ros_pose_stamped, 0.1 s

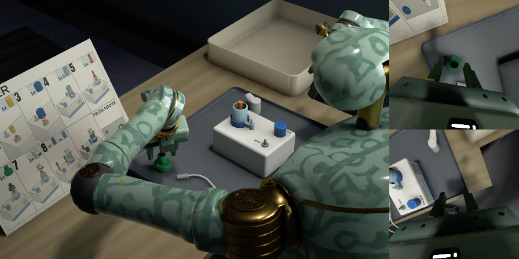R 532 -239 149, 34 5 -94, 15 -99 0, 40. L 623 160 53, 36 -9 -93, -24 -97 0, 46. Base. Camera -492 668 1053, 70 -38 -61, -49 -87 -2
right_pose: {position: {x: 0.5321, y: -0.2391, z: 0.1493}, orientation: {x: -0.982, y: -0.072, z: -0.174, w: 0.012}}
right_gripper: {position: 0.0403}
left_pose: {position: {x: 0.6234, y: 0.1605, z: 0.0532}, orientation: {x: 0.974, y: -0.121, z: 0.188, w: 0.021}}
left_gripper: {position: 0.0463}
base: {forward: 0.0000, left: 0.0000, turn_left: 0.000}

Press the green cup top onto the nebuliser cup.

right_pose: {position: {x: 0.5319, y: -0.2393, z: 0.1495}, orientation: {x: -0.982, y: -0.072, z: -0.174, w: 0.012}}
left_pose: {position: {x: 0.6236, y: 0.1595, z: 0.0415}, orientation: {x: 0.974, y: -0.122, z: 0.188, w: 0.022}}
